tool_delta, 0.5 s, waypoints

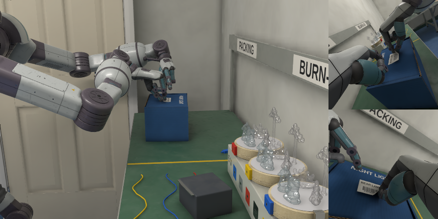R -20 366 1620, 35 93 3, 90 -33 -27, 0, tips 23 52 152, 26 66 155, 9 56 78. L 15 362 1784, 10 95 -30, -28 31 91, 0, tips 44 -96 117, 40 -137 149, 7 -50 81. Base. Camera 538, -1 25 97, 100 2 0

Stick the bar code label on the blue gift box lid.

R500500503500499501500t502508497i502484494m500500500 L521462536500500500500t500500500i500500500m500500500 B500500500
